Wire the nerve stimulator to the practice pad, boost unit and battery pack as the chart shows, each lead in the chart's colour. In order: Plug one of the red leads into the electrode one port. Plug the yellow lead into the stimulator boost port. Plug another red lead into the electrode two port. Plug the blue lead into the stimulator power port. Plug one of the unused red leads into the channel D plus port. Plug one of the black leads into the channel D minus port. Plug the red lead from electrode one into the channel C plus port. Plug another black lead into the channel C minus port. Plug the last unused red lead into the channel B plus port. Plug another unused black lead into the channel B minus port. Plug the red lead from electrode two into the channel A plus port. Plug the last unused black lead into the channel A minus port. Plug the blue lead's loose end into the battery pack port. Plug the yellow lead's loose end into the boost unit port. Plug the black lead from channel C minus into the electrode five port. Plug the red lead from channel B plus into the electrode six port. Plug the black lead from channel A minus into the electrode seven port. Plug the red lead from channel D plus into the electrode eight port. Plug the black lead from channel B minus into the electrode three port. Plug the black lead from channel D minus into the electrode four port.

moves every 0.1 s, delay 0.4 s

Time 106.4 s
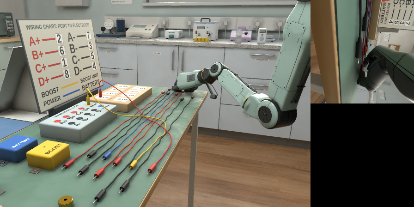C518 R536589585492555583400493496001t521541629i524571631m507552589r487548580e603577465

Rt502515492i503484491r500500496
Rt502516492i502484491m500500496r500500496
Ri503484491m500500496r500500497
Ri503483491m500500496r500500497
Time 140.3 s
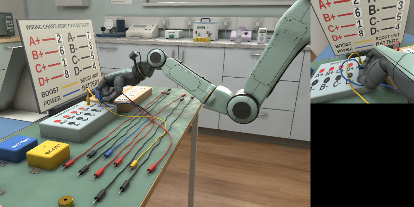C518 R452575487453573451427499568000t524544628i524568630m508554576r487552567e575571464

Rt500509495i501490495
Rt501511494i502489494
Rt501513493i502487493r500500501
R500504500t502515491i503484490
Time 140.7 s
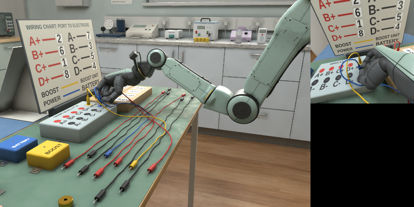C518 R452575487453573451427499568000t524545628i525569631m508554576r487552567e575571464

R501505500501500499500t501516491
Rt502517491i504483490
R500505499501500499500
R500506499
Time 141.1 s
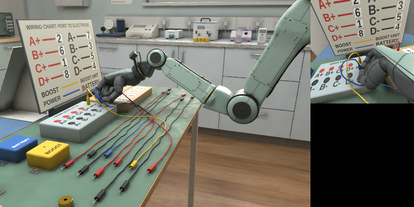C518 R452575487453573451427499568000t523545628i524569631m508554576r487552568e575571464

hold
R500504499500500499500
R500505499
R500507498501500498500
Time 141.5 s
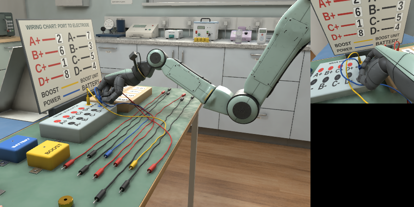C518 R452576487453574452427498568000t523545628i524569631m508554576r487552568e575571463

R501509498502500497500
R500512498503500497500
R500514497503500496500
R499515496503500496500
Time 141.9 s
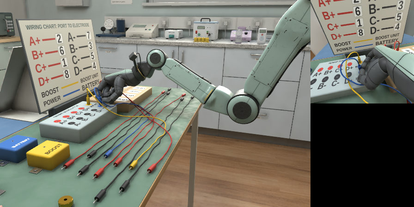C518 R452576488454575453427498569000t524546628i524569631m508554576r487552568e575571463

R499515496
R498510494501499498500t501510495i502488494
hold
Rt501510495i502487494
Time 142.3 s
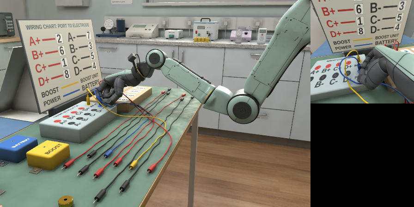C518 R453579489457579457428498569000t523551625i525565628m508554576r487552568e575571463

R497506493
Rt500507497i499490496r500499500
R498507495i502490496m500500501r500499501
R499507496i502490496
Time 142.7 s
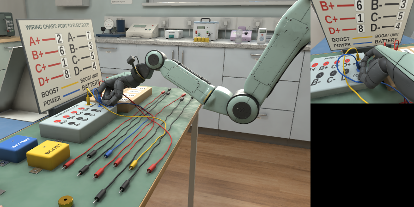C518 R453579488458580457427498569000t523551625i527565628m508554576r487552568e575571463

R500505498t501502499i500495498m500499504r500499503
R500502499t499493502i497504500m500498509r500499506
R500502500t499487504i497510502m500499510r500499506
R500500499t499487504i498510502m500500508r500499507
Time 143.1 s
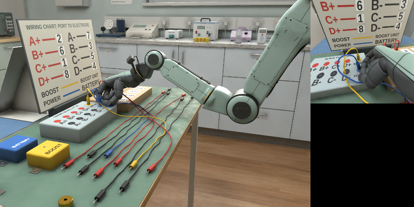C518 R453579488458580457427498569000t524551625i528565629m508554577r487551568e575571463

R500497498502500498500t499488503m500500503r500499506
R499495498503500496500t499491502m499500502r500499504
R497492498504500495500t500496501
R496491497504500495500t500501500
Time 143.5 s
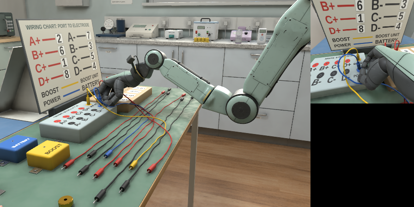C518 R453579488459580457427499568003t523541628i524574630m508552588r487549577e574571463

R495493494503500496500t500503499
R494496492502500498500
R495499493501500499500
R496500496t500501500
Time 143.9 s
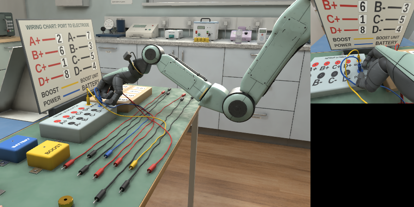C518 R452575487464585462427500568009t522535629i524575631m507552589r487549580e570569463

hold
hold
hold
hold
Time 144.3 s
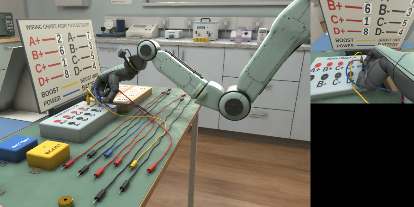C518 R451575485466586463427500569007t522537628i524575631m507552589r487549580e567568463

hold
R500502501t500501500i500498500
Rt500504500i500495500
R501502502
Rt500504500i501495500
Ri501495500
R500502500t500498500i500499500
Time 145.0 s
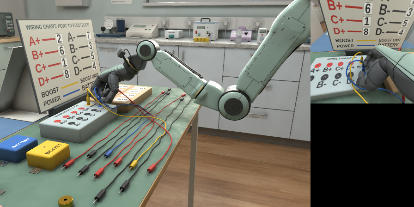C518 R450575486466586463427500569005t522539629i524573631m507552589r487549580e567568463

R500503500t501504497i501495497m500500499r500500498
R501504500t501512494i502489493m501500496r500500496
R501504499t502516491i503485491
R500504499t502515492m500500496r500500496
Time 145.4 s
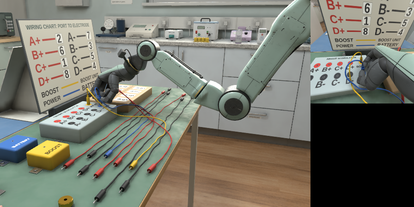C518 R451575486466586463427500569001t522541629i525569631m507552589r487549580e567568463

Rt502516492i503484491m500500496r500500497
R501504499m500500496r500500497
Rm500500496r500501497
R500505499m500500496r500501497
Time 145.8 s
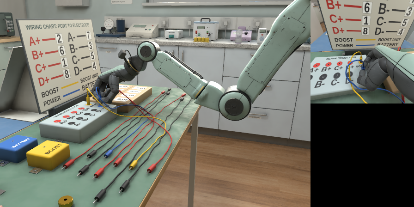C518 R451576486465586463427500569000t523542627i525569630m508552584r487549574e568568463

R500507499
R501509499m500501497r500501497
R501512499
R500514499
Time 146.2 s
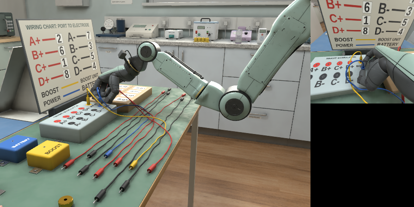C518 R451576486465586463427500569000t522543627i527568631m508552579r487550571e568568463

R501515499t503515493m500501499r499501499
R501515499
hold
hold
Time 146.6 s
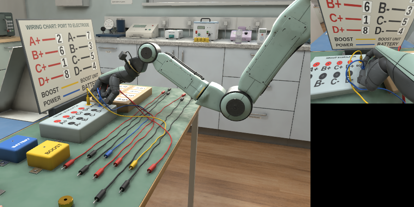C518 R451577486465586463427500569000t522543627i527568630m508553577r487551568e569568463

R501505500t502511496i500487493
R500500500t501504499i500495498
R501499501t501500500i501500500
R503498502t501499500
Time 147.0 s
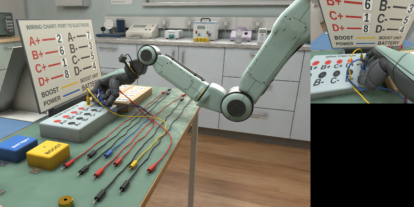C518 R451578486465586463427500569000t522544626i527568630m508554576r486551568e569569462

R505496505t500499499i500501499
R508493508t500499499
R511485507t500497500i500502499
R512477501i500504500m500500501r500500501
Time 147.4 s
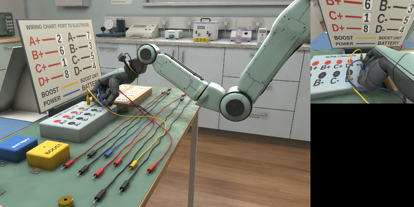C518 R451578486466586463427501569000t522542627i527570631m508554576r486551568e569568463

R511470483501498500500t500497501i499505500m500499505r500498505
R510468463501496500500t500498501i498503500m500498509r501497507
R508472449502495500500t500498501i497502500m500498509r501498508
R507478442502495500500m500500507r500499506
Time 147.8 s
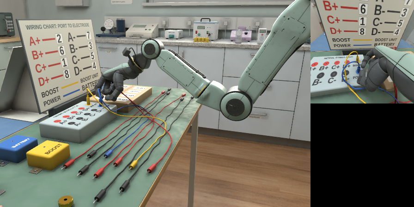C518 R456571489465586463427500569004t522540627i527572630m508554576r486551568e569568464

R506484438501494500500t500499501m500500504r500500504
R507490436501494500500m500500503
R507496435501494500500m500500502r500500502
R507500436501494500500r500500501
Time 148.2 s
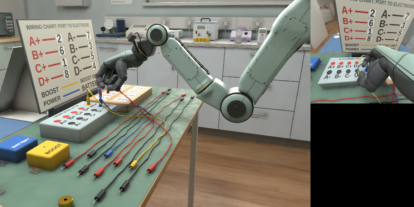C518 R460557466467587464423497564007t522538628i524575630m508552587r486548578e568569458

R507504436501494500500
R507508437501494500500
R507515439501494500500
R507523441501495500500
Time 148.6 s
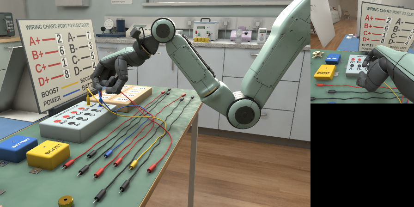C518 R463555442469588463418496558008t522537629i524576630m508552589r486548580e570570448

R506531445501495500500
R505537451501495501500
R505541458501496501500
R504543467
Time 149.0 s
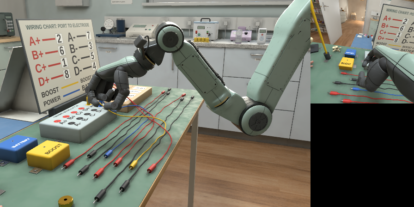C518 R467561415472589463414494551008t522537629i524576630m508552590r486548580e575572439

R502537481
R501529493
R500516499
R500506500
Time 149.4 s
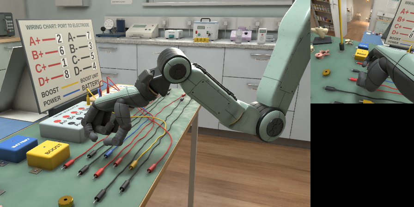C518 R470581395474589464412493546008t522537629i524576630m508552590r486548580e583574436

hold
hold
hold
hold
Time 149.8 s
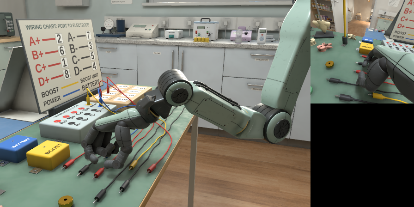C518 R470586394474589463412493546008t522537629i524576630m508552590r486548580e586575437

hold
R500506500500499500500
R500512500
R499514500
R499512500
R500510500
R501508499
